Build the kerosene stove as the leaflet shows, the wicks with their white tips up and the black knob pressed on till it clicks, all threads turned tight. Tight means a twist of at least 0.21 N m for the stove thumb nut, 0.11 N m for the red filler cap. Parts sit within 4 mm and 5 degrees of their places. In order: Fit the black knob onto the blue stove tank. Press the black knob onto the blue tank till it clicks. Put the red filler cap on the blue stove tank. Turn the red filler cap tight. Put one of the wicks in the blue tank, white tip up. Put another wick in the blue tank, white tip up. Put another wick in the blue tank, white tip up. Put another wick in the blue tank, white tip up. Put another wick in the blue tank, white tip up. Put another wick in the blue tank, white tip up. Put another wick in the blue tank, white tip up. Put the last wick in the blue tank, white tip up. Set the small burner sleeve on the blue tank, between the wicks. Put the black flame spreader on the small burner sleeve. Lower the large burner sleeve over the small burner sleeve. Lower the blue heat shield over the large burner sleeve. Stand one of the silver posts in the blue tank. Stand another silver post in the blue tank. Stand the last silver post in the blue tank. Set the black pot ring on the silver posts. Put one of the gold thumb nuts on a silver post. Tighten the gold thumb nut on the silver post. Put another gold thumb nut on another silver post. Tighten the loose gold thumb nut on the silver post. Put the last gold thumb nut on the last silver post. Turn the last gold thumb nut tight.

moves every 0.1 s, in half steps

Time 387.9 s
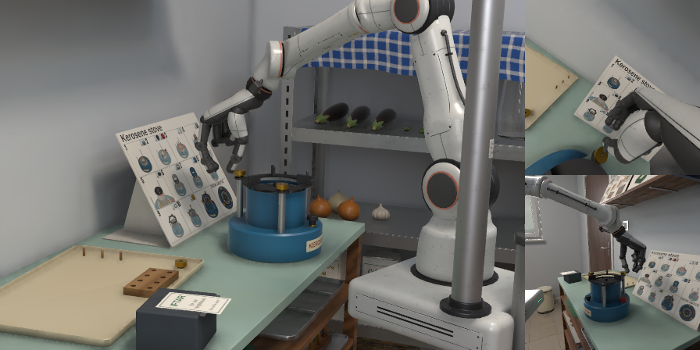C512 R480604757500600500408500538027t521545675i534592678m509593678r486557594l470555585e580506677

R518500513t496493501
R522500509t497492502
R525500505t499492502
R525500501t500492502
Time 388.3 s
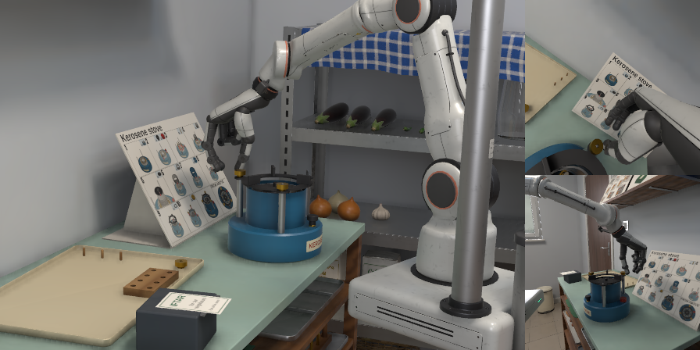C512 R484604760500600500407500538031t517540677i534592678m509593678r486557594l470555585e581506677

R525500496t502494501
R521498492t503496500
R517500489t503502500
R512500488t502504500
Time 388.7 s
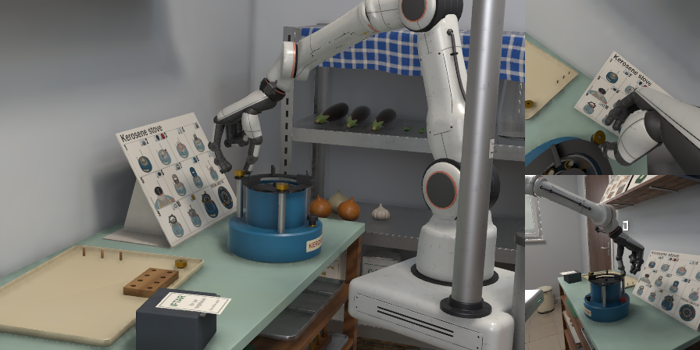C512 R488604758500600500408500538034t519537677i534592678m509593678r486557594l470555585e583505675

R510498484t503505500
R506498481t503504499
R503498479t504503499
R498498479t504504499
